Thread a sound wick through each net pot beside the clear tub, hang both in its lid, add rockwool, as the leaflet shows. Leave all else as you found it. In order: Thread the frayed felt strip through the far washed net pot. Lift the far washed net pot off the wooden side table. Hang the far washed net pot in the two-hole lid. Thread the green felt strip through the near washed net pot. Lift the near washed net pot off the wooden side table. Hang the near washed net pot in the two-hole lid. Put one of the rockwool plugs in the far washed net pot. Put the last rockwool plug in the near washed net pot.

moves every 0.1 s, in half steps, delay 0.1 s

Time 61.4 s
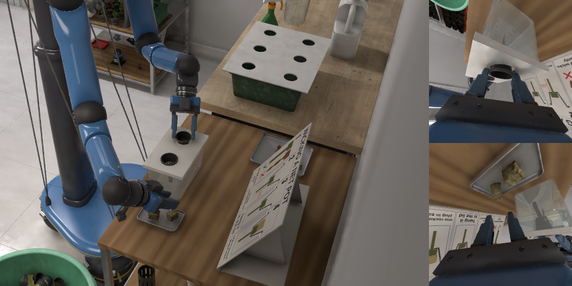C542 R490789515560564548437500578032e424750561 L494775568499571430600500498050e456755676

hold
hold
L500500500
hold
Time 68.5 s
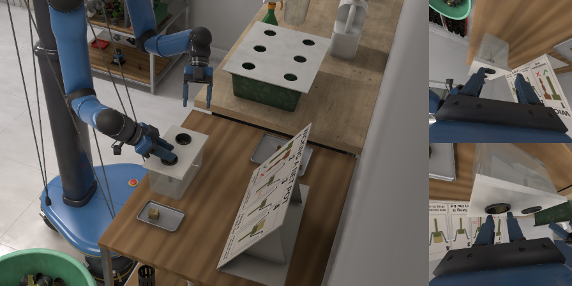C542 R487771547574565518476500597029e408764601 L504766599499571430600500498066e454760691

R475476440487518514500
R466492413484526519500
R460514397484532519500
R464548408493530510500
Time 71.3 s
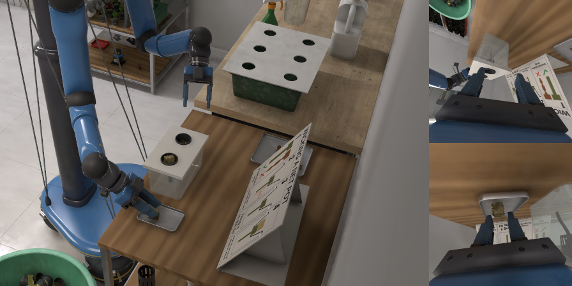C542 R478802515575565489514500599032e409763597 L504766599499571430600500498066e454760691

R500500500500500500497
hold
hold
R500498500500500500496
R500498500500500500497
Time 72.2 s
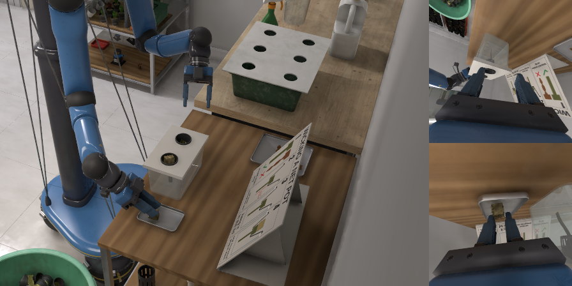C542 R478802515575565489514500599023e409763597 L504766599499571430600500498066e454760691

hold
R498500499500500500497
hold
R499500502
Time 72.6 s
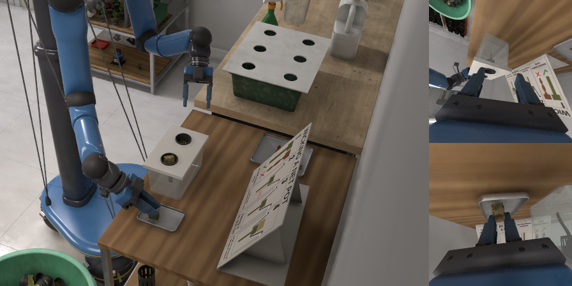C542 R478802515575565489514500599020e409763597 L504766599499571430600500498066e454760691

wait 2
R500500500
hold
R500498500
R500486500
R500470500
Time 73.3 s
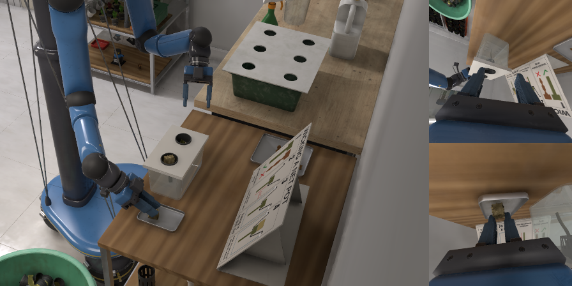C542 R478801515575565489514500599020e409763597 L504766599499571430600500498066e454760691

R503446504495500497500
R505422509487500494500
R508406517479500488500
R510396527473498483500
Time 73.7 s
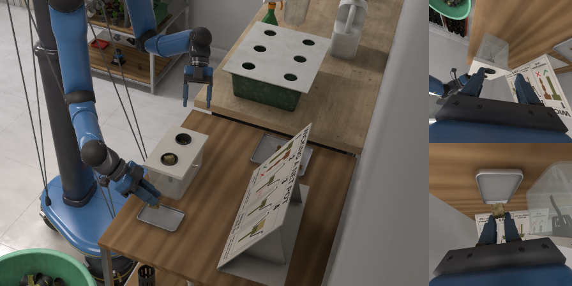C542 R478788516577562485515506599020e408763599 L504766599499571430600500498066e454760691

R514394540475494484500
R522400552480490486500
R530420572489486495500
R535440590499484502500
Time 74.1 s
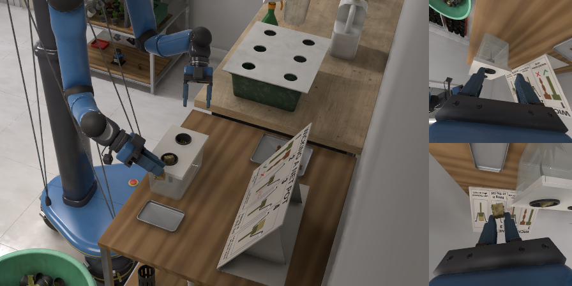C542 R483764529584551480509522597020e405764608 L504766599499571430600500498066e454760691

R535462603506482505500
R537480610510482507500
R537498613515478509500
R536514612518476513500
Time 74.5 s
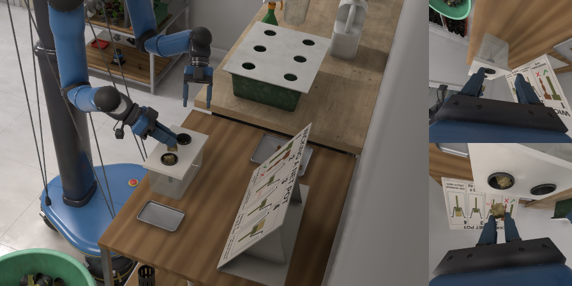C542 R490758549583556493497517599020e402763611 L504766599499571430600500498066e454760691

R530524596519476516500
R524528575517476515500
R516522550512482512500
R510514531507490508500
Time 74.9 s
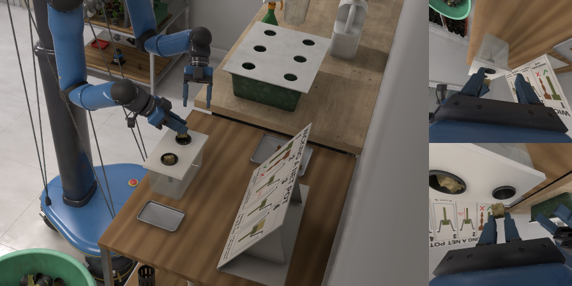C542 R496763568576564514480503598020e401763610 L504766599499571430600500498066e454760691

R504506515505494504500
hold
hold
R500500500
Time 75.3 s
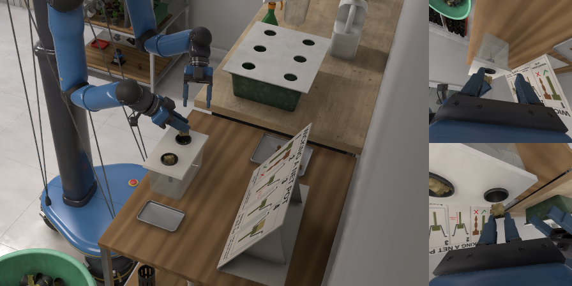C542 R497764571573566518476500597020e402764609 L504766599499571430600500498066e454760691

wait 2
R500508500
R500518500
R500524500
R499528502
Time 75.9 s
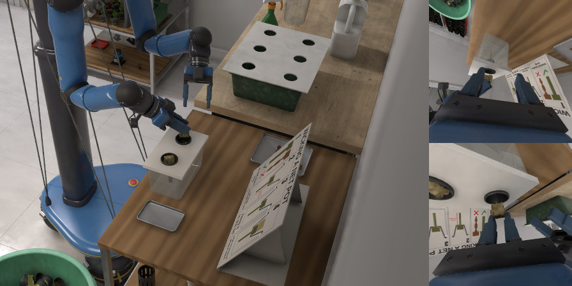C542 R497766571573566518476500597020e402764609 L504766599499571430600500498066e454760691

R499526502
R500520500
R500514500
R498510499500500500509
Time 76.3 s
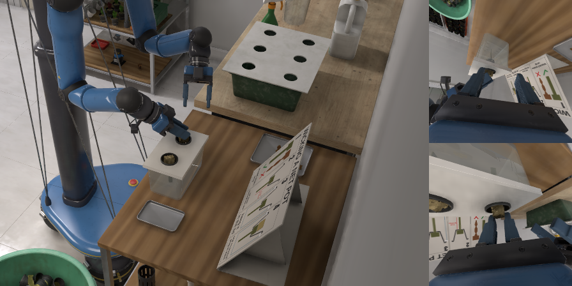C542 R497772571573566518476500597020e400763611 L504766599499571430600500498066e454760691

R498506499
hold
hold
hold
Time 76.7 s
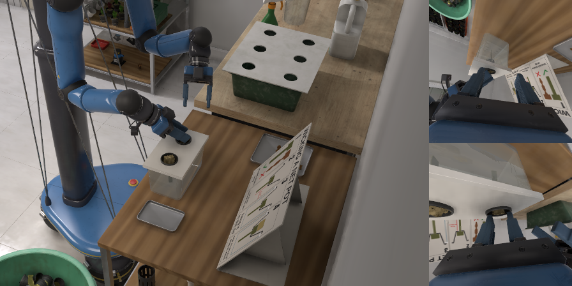C542 R497774571573566518476500597029e399763612 L504766599499571430600500498066e454760691

hold
R500480500
R496460498500500500537
R480442495
R460432490
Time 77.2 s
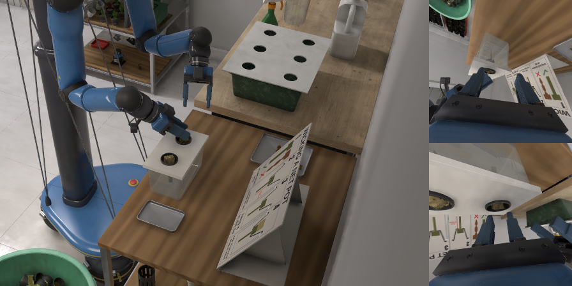C542 R496768571573566518476500597029e401763610 L504766599499571430600500498066e454760691

R446430488
R444438487
R458456491
R474472494
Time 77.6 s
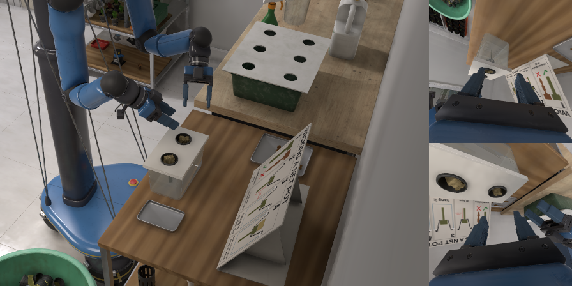C542 R485753568573566518476500597066e404764608 L504766599499571430600500498066e454760691

R488488497
hold
R500500500
hold
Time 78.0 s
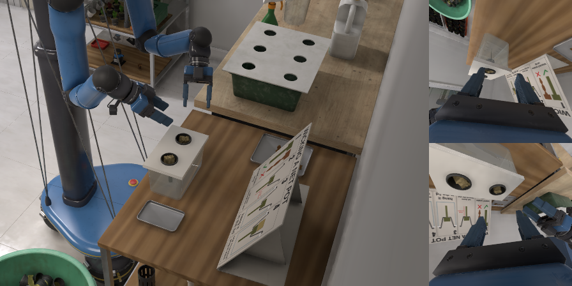C542 R483751568573566518476500597066e404764607 L504766599499571430600500498066e454760691

hold
hold
hold
hold
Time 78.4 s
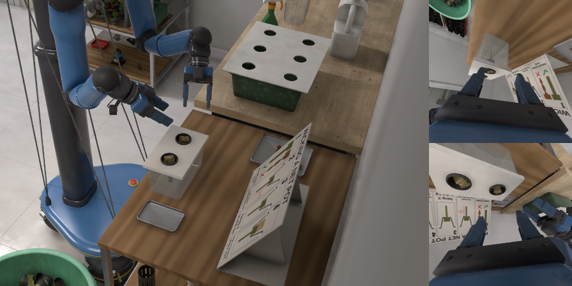C542 R482751568573566518476500597066e405764607 L504766599499571430600500498066e454760691

hold
hold
hold
hold
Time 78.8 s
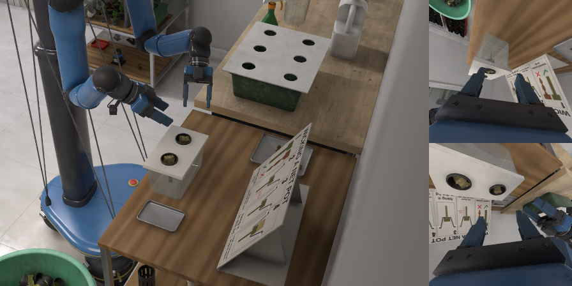C542 R482751568573566518476500597066e405764607 L504766599499571430600500498066e454760691

done
